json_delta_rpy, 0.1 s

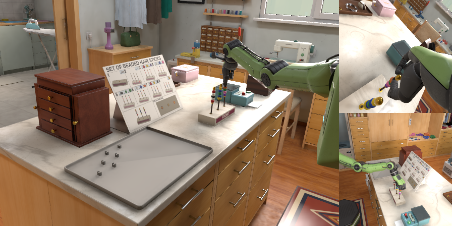R 535 -707 155, 0 0 -100, 26 -96 0, 9, tips 18 29 107, 19 62 108, 7 44 65, -10 42 58. Base. Camera 193 725 551, 38 -85 -36, -91 -42 4

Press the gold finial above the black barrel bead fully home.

{"arm": {"grip": 0.10, "middle": {"middle_x": 0.0, "middle_y": 0.7, "middle_z": 1.4}, "ring": {"ring_x": 0.0, "ring_y": -1.3, "ring_z": 1.4}}}
